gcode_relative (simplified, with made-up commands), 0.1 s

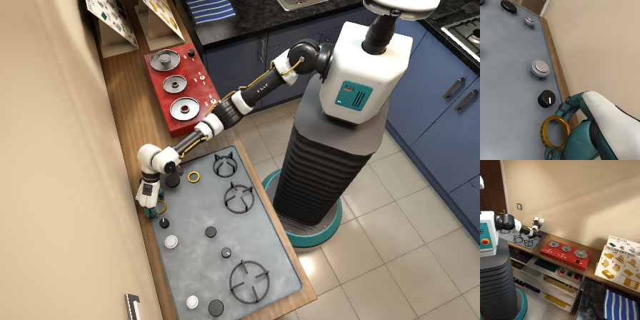R 542 -522 940, 0 0 -100, 99 14 0, 50, tips 15 15 124, 24 80 125, 6 80 125, -10 41 58, -21 41 52. Base. Camera 767 -86 1975, -45 -19 -87, -39 92 0

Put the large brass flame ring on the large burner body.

G91 G1 X-1.3 Y-4.6 Z21.2 A0.0 B0.0 C-3.3 S35.4
M100 (ring) -0.9 1.6 -1.3
